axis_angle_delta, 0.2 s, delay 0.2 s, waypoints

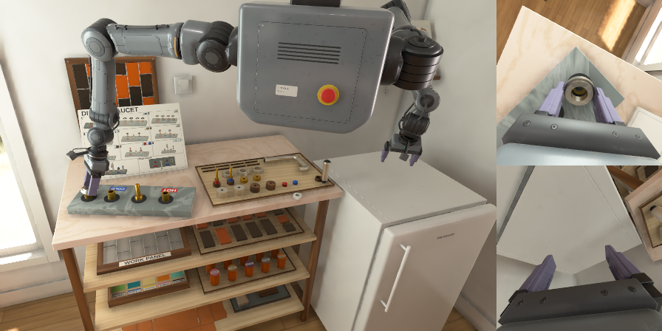R 390 -359 189, 47 0 -88, 0 100 0, 94. L 37 740 70, -26 22 -94, 65 76 0, 55. Base. Camera -861 -42 766, 86 18 -48, 23 -97 4

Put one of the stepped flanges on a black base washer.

right position: 0.0 0.1 0.0; rotation: 0.44 0.88 0.18 0.4
left position: -0.1 0.1 0.0; rotation: 0.31 0.95 0.11 0.4; gripper: 4.5
base: 0.0 -0.1 0.0
